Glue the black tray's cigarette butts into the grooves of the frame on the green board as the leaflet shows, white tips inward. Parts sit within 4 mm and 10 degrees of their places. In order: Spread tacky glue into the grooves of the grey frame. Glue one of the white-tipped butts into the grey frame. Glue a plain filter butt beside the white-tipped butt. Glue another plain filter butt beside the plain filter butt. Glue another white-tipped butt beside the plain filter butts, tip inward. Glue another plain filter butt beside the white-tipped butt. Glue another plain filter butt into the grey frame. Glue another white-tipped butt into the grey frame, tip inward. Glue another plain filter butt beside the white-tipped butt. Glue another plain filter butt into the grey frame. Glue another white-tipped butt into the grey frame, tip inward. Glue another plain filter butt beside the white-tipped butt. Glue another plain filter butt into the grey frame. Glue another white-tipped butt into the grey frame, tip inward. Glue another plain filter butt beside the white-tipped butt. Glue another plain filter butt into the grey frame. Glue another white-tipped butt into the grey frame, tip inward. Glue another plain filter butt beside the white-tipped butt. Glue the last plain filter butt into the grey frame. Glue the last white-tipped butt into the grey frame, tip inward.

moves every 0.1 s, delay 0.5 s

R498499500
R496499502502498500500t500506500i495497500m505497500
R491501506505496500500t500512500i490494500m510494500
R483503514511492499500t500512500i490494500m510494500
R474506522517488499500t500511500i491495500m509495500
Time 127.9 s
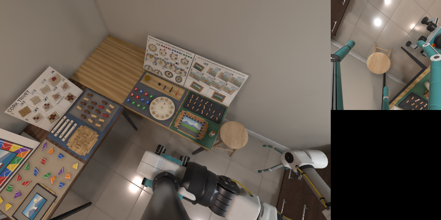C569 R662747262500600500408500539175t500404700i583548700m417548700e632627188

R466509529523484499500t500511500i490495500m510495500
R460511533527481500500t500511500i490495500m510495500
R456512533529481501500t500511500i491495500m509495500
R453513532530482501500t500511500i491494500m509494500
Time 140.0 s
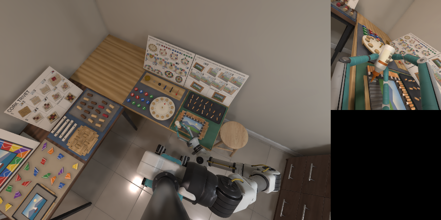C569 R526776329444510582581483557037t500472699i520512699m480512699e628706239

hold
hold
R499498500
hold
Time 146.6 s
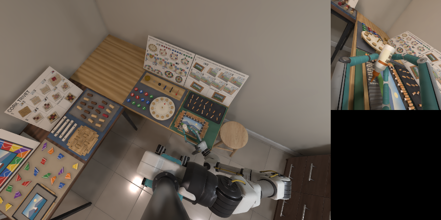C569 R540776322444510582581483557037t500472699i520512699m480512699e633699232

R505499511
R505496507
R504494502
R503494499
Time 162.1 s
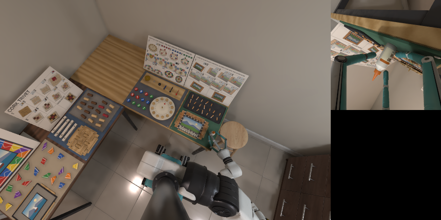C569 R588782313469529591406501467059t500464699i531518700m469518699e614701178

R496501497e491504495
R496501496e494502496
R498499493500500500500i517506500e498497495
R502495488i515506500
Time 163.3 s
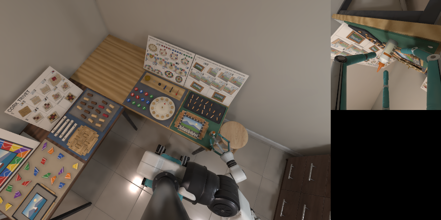C569 R592775306468531589406500466071t500464699i548524700m469518699e608700170

R503484529490503501500
R500491518493503501500
R500493515495502501500
R499494515495502501500
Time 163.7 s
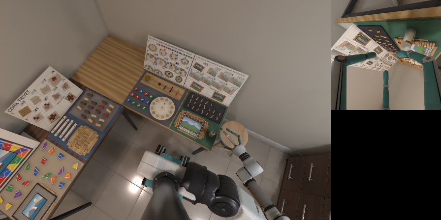C569 R602760316465544583406488467060t500464699i533519699m469518699e625679178

R500494516495502500500
R500493515495502500500
R500493514495502500500
R500493514495502500500
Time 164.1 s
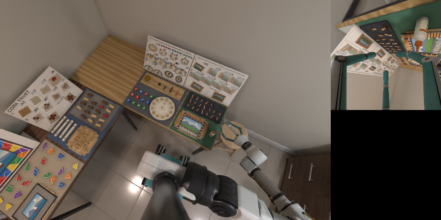C569 R603756325466552579406483471060t500464699i532518700m469518699e635671190

R499493515494502501500
R492491527487509503500e504514522
R482488543479517506500e503536540
R470487549472527508500e499555558
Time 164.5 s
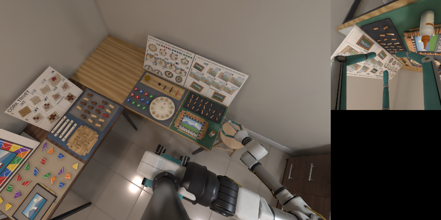C569 R603754330468556576405481474060t500464699i532518700m469518699e638669196

R462489545468534509500
R457492534468540508500
R455495524469543507500
R454498516470544507500
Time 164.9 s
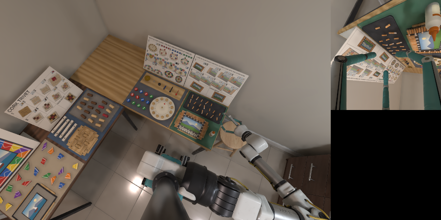C569 R603753337471563572404476483060t500464699i532518700m469518699e639669201

R454502512471545507500
R454504508472545507500
R454506504473544506500e458521577
R457505501476539505500e468505565
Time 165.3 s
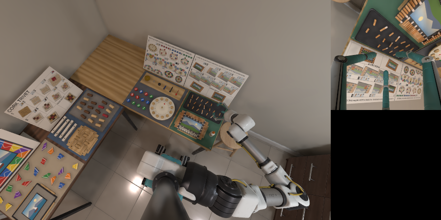C569 R592751350487583554410467529060t500464699i532518700m469518699e637689223

R462505500480534504500e479491552
R471505499485526503500e490483538
R478504498489520502500e497481527
R487502498493512501500e500486516
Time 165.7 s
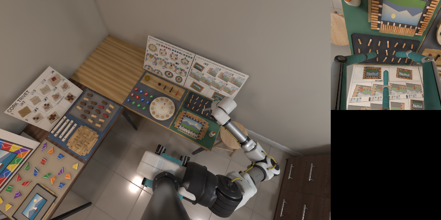C569 R580753352499595531436475573060t500464699i532518700m469518699e626704253

R493500499496506501500e501492508
Re502496502
R498499499
hold
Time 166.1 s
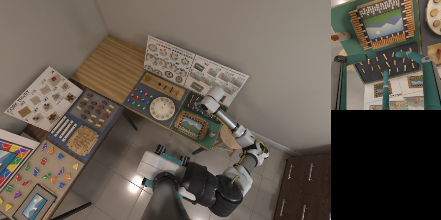C569 R568756350501600505474495597060t500464699i532518700m469518699e618704272

hold
Rt500499501i501501500m499501500
Rt500488503i510506503m489506503
Rt500467504i528516504m472516504
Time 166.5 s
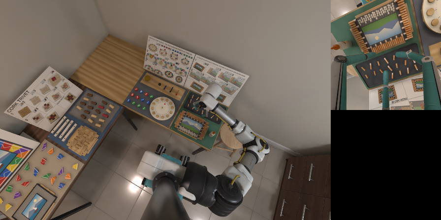C569 R565756350500600500482500598060t500464699i532518700m469518699e617700276

Rt500456501i542524501m458524501
Rt500460498i540523497m460523497
Rt500473496
Ri510506497
Rt500494499
hold
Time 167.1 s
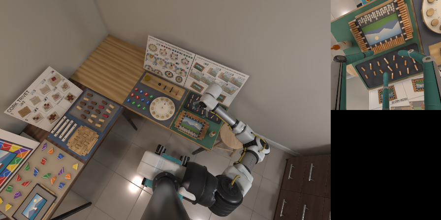C569 R565756350500600500482500598089t500449703i544525703m456525703e617700276

R498500500t500505500i497498500m503498500
R498501503500498500500t500511500i491495500m508495500
R497504506500495500500t500511500i490494500m509494500
R495507511500491500500t500511500i491495500m509495500
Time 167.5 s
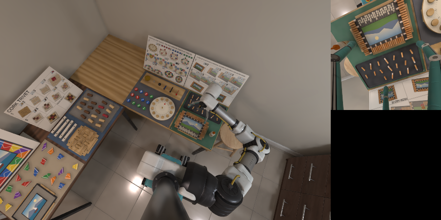C569 R565756350500600500482500598175t500405700i583548700m417548700e617700276

R493510515500487500500t500511500i490495500m509495500
R492512518501484500500t500511500i490495500m509495500
R492513519501483500500t500511500i491495500m509495500
R492513520501482500500t500511500i491494500m509495500
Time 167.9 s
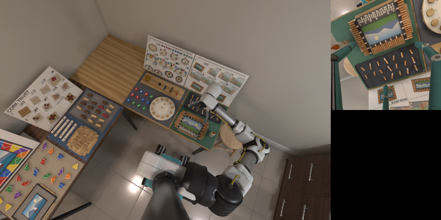C569 R565757350500600500481500598164t500412700i577544700m423544700e617700277

R491513521500482499500t500511500i491494500m509495500
R491513521500482499500t500511500i491494500m509495500
R491513521500482500500t500511500i490494500m509495500
R492513521501482500500t500511500i490494500m509495500
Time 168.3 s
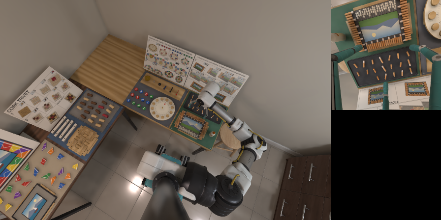C569 R563760355500600500467500594136t500426700i564538700m435538700e615700280

R492512521501482500500t500511500i490494500m509495500
R492512521501481500500t500512498i490494500m510494500
R491512522500481500500t500512487i490494493m510494499
R491511522500481500500t500512477i489494483m510494491
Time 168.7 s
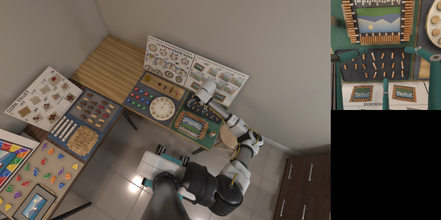C569 R561765362500600499448501585109t500441700i553530700m446531700e611699285

R491511522501481500500t500512472i490494473m510494479
R491511522501481500500t500511481i491495476m510494470
R492513521501481500500t500511491i492495485m509495477
R492514519501483499500t500509498i491495495m509495489
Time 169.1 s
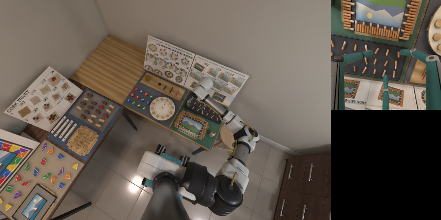C569 R559770369500600500431500572080t500457698i540523700m458524700e606699290

R493517517501485499500t500505500i492496499m509495498
R494520514500488499500t500505500i495498500m510494500
R495522511500490500500t500505500i495498500m504497500
R496522508500492500500t500501500i499499500m501500500
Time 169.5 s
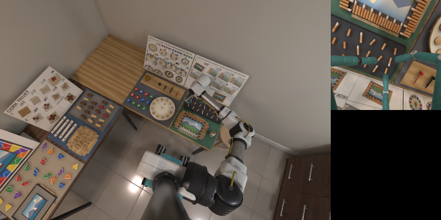C569 R556774377500600500417500555045t500473668i525514670m473515673e601697296

R497522505501494500500t500505497i492495496m506497496
R497520504t500501500i500499500m501500500
R498517502501498500500t500505498i495497498m505497498
R499515501t500499502i502501502m498501502
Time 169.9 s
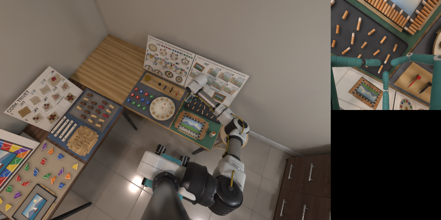C569 R554780382500600500409500541024t500482667i517510668m485509668e595697300

R499512500i501501501
R499508499
R498505500
hold
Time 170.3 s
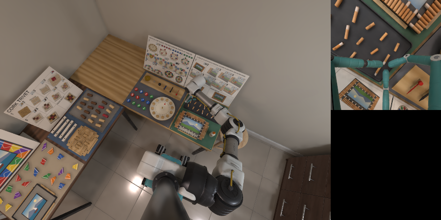C569 R553787384500600500406500535016t500486666i512507666m488507666e590699301

hold
R499499499
hold
hold
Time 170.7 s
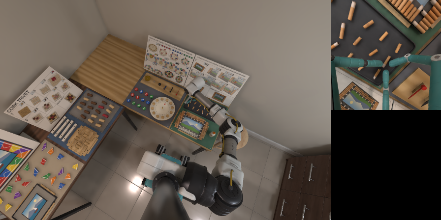C569 R554792385500600500406500534018t500485668i513507667m487508667e588701301

R497503500500499500500
R495507500
R495511500
R497512499
R499510499
R499507499
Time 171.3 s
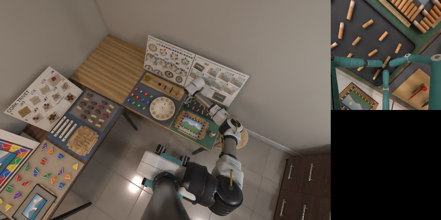C569 R553792385500600500406500534018t500485668i513508667m486508667e588701301

R498504500
hold
hold
R499499499
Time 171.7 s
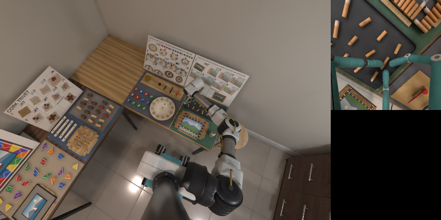C569 R553795385500600500406500533018t500485668i513508667m486508667e586702301

Rt500499500
hold
hold
Rt500503500i498499500m502499500
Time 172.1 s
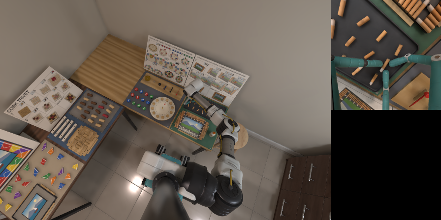C569 R552798385500600500406500533018t500485668i513508667m486508667e585703301

Rt500505500i496498500m504498500
Rt500505500
Rt500505500i496498500m504497500
Rt500499500i496497500m504497500
Rt500499500i496497500m504497500
Ri496497500m505497500
Ri496497500m504497500
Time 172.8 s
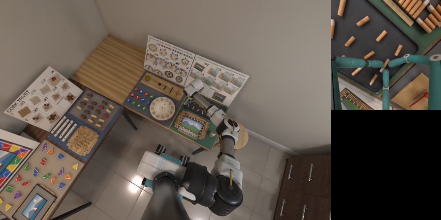C569 R553798385500600500406500533012t500488667i510506667m489507667e585703301

Ri499499499m501499499
Rt500504498i497498497m503498497
R499499499t500505497i496497496m504497496
R499495499e501496503
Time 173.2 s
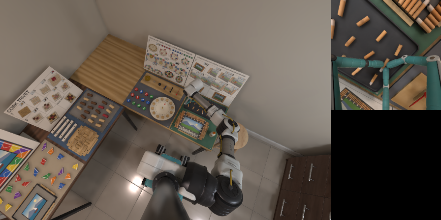C569 R553798385500600500406500533006t500488668i506504668m493504668e585703301

R499491499e503494503
R499488500t500504498
R499487499
R499487500
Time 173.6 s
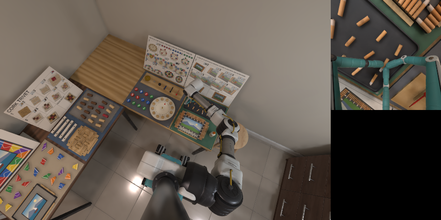C569 R553798385500600500406500533005t500488668i506504668m494504668e585703301

R499487500
R499490500
R499494499499500500500
hold
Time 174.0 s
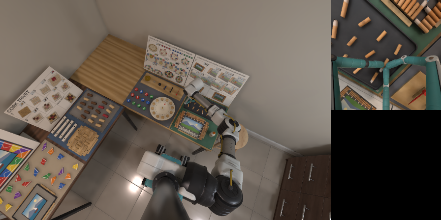C569 R553796385500600500406500533004t500489667i505504667m495504667e586702301

hold
hold
R496494493
R492490485501501501500
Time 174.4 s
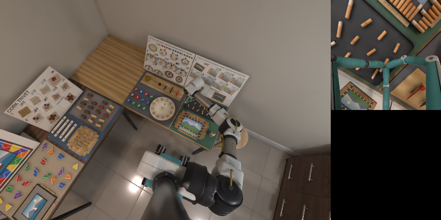C569 R552792385500600500406500533004t500489667i505504667m495504667e588700302

R486484470502502503500
R479481455503503505500
R474482441503504507500
R469486432503505508500e537516457
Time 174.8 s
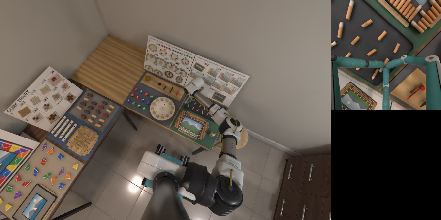C569 R553792385500600499406500533004t500489667i505504667m495504667e588700302

R467489428503506508500e533517455
R466492427502506508500
R467495429502505508500
R469498434502505508500
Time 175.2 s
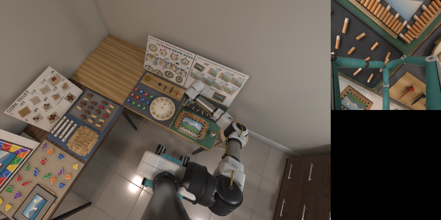C569 R548787374496600502407496535004t500489667i505504667m495504667e595702296

R472504442502504507500
R476510451502503506500
R482517464501502504500
R488520476501502503500
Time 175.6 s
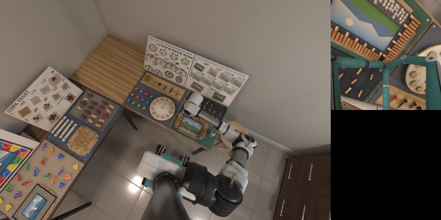C569 R537784352488599507410486541003t500489667i505504667m495504667e607708282

R493519487
R496515493
R498509497
hold
